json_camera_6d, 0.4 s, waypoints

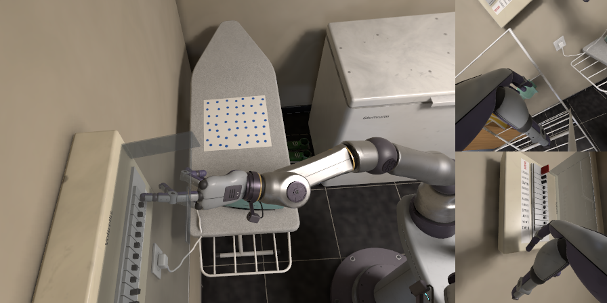R -115 61 718, -89 -29 36, -43 24 -87, 106, tips 17 -12 136, 24 74 138, 6 163 118, -11 25 77. L 243 388 668, 7 54 84, 99 -14 1, 106, tips 17 12 136, 28 -115 137, 6 -116 138, -18 -116 134. Camera 1973, -7 -54 -84
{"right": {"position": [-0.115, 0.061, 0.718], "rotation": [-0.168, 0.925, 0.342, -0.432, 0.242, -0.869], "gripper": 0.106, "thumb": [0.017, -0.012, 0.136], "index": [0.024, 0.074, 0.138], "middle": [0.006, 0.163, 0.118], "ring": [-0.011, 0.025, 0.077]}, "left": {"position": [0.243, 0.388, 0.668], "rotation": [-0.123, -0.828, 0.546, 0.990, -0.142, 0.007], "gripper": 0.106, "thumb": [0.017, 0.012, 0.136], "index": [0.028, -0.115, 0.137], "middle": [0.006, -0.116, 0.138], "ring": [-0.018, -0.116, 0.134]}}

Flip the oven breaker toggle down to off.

{"right": {"position": [-0.090, 0.066, 0.730], "rotation": [-0.139, 0.909, 0.394, -0.478, 0.287, -0.830], "gripper": 0.106, "thumb": [0.016, -0.012, 0.136], "index": [0.025, 0.074, 0.137], "middle": [0.005, 0.153, 0.127], "ring": [-0.010, 0.024, 0.078]}, "left": {"position": [0.242, 0.388, 0.669], "rotation": [-0.123, -0.828, 0.547, 0.990, -0.143, 0.006], "gripper": 0.106, "thumb": [0.017, 0.012, 0.136], "index": [0.028, -0.115, 0.137], "middle": [0.006, -0.116, 0.138], "ring": [-0.018, -0.116, 0.134]}}
